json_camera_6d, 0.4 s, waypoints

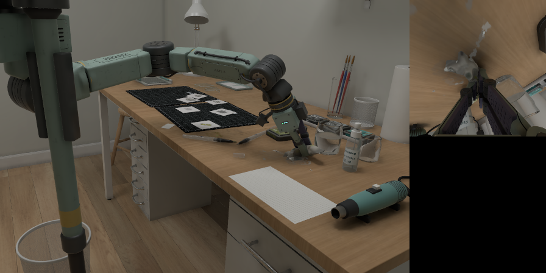R 273 36 931, 48 78 39, 31 -57 76, 2. Camera 1101, 4 -94 -34
{"arm": {"position": [0.273, 0.036, 0.931], "rotation": [-0.819, 0.248, 0.517, 0.308, -0.571, 0.761], "gripper": 0.002}}

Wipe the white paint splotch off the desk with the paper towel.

{"arm": {"position": [0.265, 0.032, 0.942], "rotation": [-0.810, 0.260, 0.525, 0.311, -0.568, 0.762], "gripper": 0.005}}
